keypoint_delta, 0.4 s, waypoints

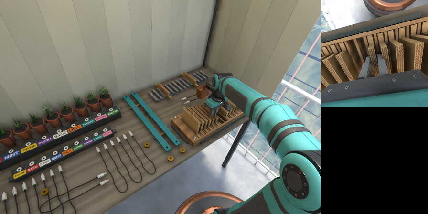R 303 743 699, 0 100 0, -83 0 -56, 19. Base. Camera 805, 2 70 71, 100 -3 0

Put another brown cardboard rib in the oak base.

R489444510500500498500499498 B500499500
